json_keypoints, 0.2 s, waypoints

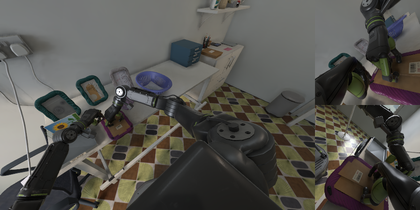R 528 -79 15, -1 1 -100, -2 100 1, 21, tips 17 22 107, 18 70 107, 6 45 63, -10 43 57, -22 42 51. L 606 -28 40, 32 -38 -86, -57 65 -50, 0, tips 21 -44 80, 18 -48 125, 6 -44 74, -10 -41 66, -22 -38 60. Base. Camera 85 -51 577, 53 -43 -73, -63 -78 0
{"right": {"points": [529.9, -79.9, 134.5, 528.7, -99.5, 14.4, 527.9, -58.7, 14.7], "thumb": [16.9, 22.0, 106.5], "index": [17.5, 70.0, 107.3], "middle": [6.5, 45.4, 63.1], "ring": [-10.5, 42.7, 56.6], "little": [-22.0, 42.2, 51.5]}, "left": {"points": [567.2, 17.8, 143.6, 600.4, -21.8, 34.8, 611.9, -34.8, 44.9], "thumb": [21.1, -44.0, 80.2], "index": [17.7, -47.7, 124.5], "middle": [6.4, -43.8, 74.4], "ring": [-10.2, -40.6, 66.4], "little": [-22.4, -38.3, 59.6]}, "base": [0.0, 0.0, 0.000]}

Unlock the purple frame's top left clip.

{"right": {"points": [529.8, -80.3, 131.1, 528.2, -92.5, 11.1, 527.7, -67.2, 11.2], "thumb": [16.3, 26.9, 104.7], "index": [18.4, 62.0, 104.6], "middle": [6.5, 45.5, 63.2], "ring": [-10.7, 42.9, 56.5], "little": [-21.5, 41.9, 51.8]}, "left": {"points": [570.1, 14.1, 135.2, 603.9, -25.1, 26.4, 615.5, -38.3, 36.7], "thumb": [21.9, -44.6, 81.0], "index": [17.3, -47.9, 124.5], "middle": [6.2, -44.0, 74.5], "ring": [-10.2, -40.6, 66.3]}, "base": [0.1, 0.1, 0.000]}
